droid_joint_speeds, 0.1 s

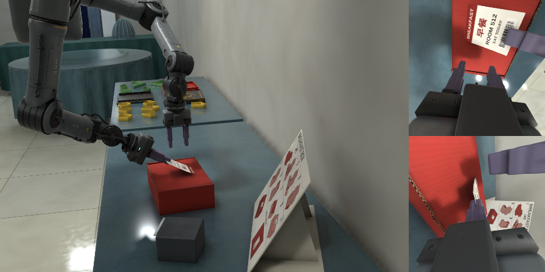R joints -17 2 -59 80 57 -10 -80, 316 6 920, 85 0 -53, 53 0 85, 0. L joints 71 17 -117 91 -58 -19 73, 374 76 953, -1 0 -100, -100 0 1, 47. Torso joints 668. Base. Camera 107 -1515 1479, 21 93 -30, 97 -24 -4

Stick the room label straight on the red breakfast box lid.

[0.00, -0.07, 0.03, -0.37, -0.05, 0.20, 0.24, 1.00, -0.18, -0.57, 0.00, -0.58, 0.01, 0.08, 0.06, 0.50, -0.006, 0.000, 0.000, 0.00]
